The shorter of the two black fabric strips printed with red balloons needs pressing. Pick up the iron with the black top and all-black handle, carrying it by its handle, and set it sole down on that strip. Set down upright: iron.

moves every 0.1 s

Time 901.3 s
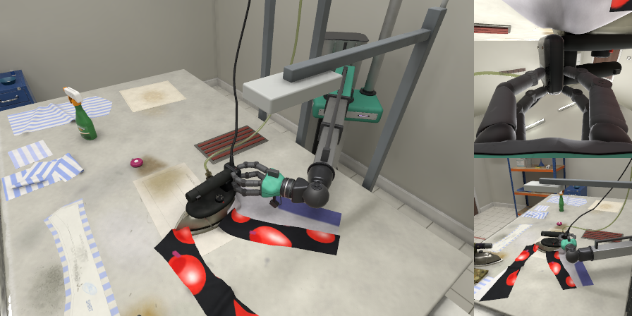C538 R503648416410509544456500410025t518482645i518524646m482522646r482481645e566643412

R516500497500494500500
R513500498500495500500
R509499498
R506499498500498500500
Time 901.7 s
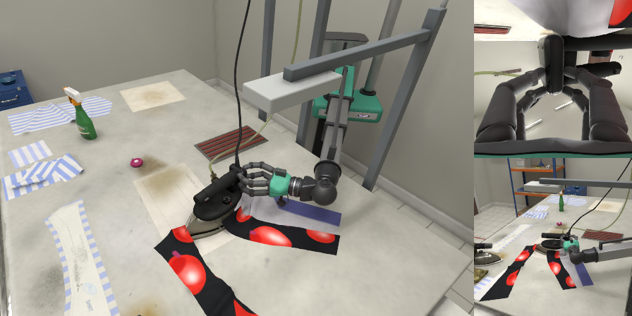C538 R507648415408509539461500408025t518482645i518524646m482522646r482481645e572643414

hold
hold
hold
hold
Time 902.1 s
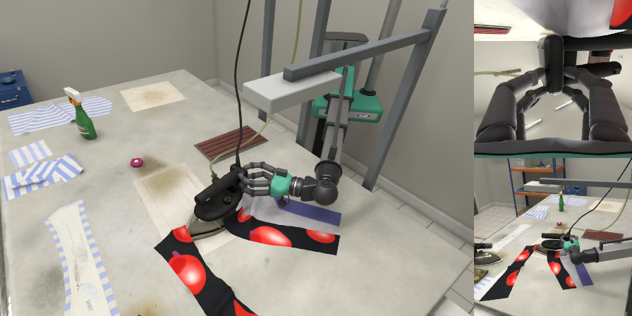C538 R508648415408509539461500408025t518482645i518524646m482522646r482481645e572643415

hold
hold
R500500500500500500500i500460478m500460476
hold
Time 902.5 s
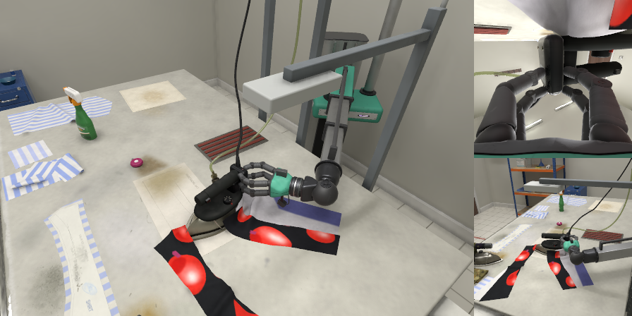C538 R508648415408509539461500408025t518482645i518524646m482522646r482481645e572643414

hold
hold
Rt500514495i500474490m500473488r500521492
Rt500502499i500495499m500495499r500504499
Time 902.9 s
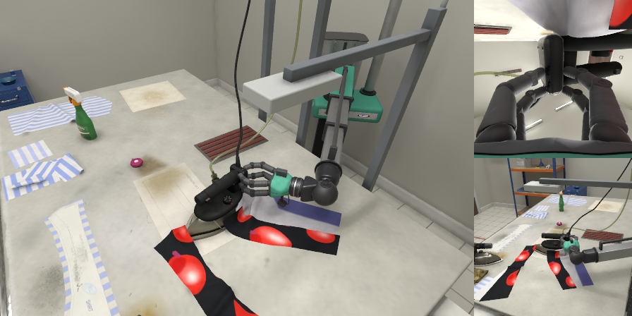C538 R508648415409509539460500408025t518482645i518524646m482522646r482481645e572643414

Rt500499500i500501500m500501500r500499500
Rt500498500i500502500m500502500r500498500
Rt500497500i500503500m500503500r500497500
Rt500493500i500505499m500505499r500494500
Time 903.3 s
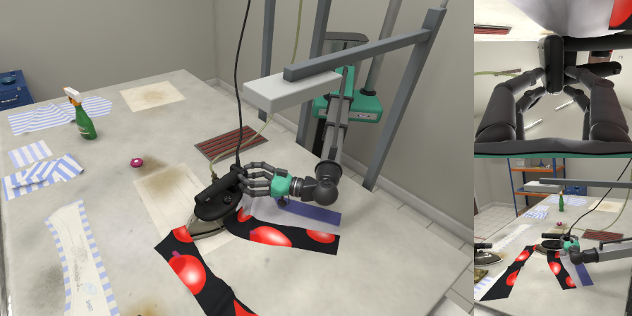C538 R508648415408509539461500408032t518479645i518527647m482526647r482478645e572643414

Rt500488501i500509500m500509500r500489501
Ri500506500m500507500
Ri500503500m500504500
hold
